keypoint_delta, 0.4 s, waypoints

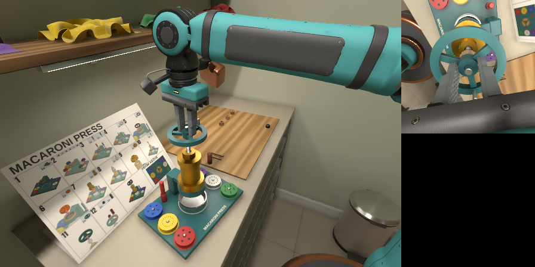R -45 264 454, 0 100 0, -77 0 64, 27. Camera 559, -2 52 85, 100 4 0

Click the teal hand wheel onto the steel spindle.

R499514501480501517522501482
